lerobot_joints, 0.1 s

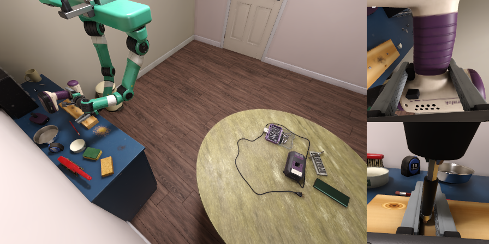R joints -29 3 56 -133 -42 -39, 443 -93 89, 100 -2 0, -2 -100 0, 16. L joints -9 27 83 -101 87 3, 385 -103 297, -4 -98 -17, -32 -15 94, 64. Torso joints 306. Base. Camera 612 966 1017, -50 -37 -78, -58 81 -2
{"right_j1.pos": -28.8, "right_j2.pos": 2.6, "right_j3.pos": 55.9, "right_j4.pos": -132.7, "right_j5.pos": -42.4, "right_j6.pos": -38.7, "right_grip.pos": 20, "left_j1.pos": -9.1, "left_j2.pos": 27.4, "left_j3.pos": 82.9, "left_j4.pos": -101.4, "left_j5.pos": 87.2, "left_j6.pos": 3.0, "left_grip.pos": 80, "t1.pos": 306.1, "forward.pos": 0.0, "left.pos": 0.0, "turn_left.pos": 0.0}

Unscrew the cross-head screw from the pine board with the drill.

{"right_j1.pos": -28.4, "right_j2.pos": 2.9, "right_j3.pos": 55.5, "right_j4.pos": -133.2, "right_j5.pos": -42.2, "right_j6.pos": -38.3, "right_grip.pos": 20, "left_j1.pos": -9.0, "left_j2.pos": 27.7, "left_j3.pos": 82.9, "left_j4.pos": -101.3, "left_j5.pos": 87.1, "left_j6.pos": 2.4, "left_grip.pos": 62, "t1.pos": 306.6, "forward.pos": 0.0, "left.pos": 0.1, "turn_left.pos": 0.0}
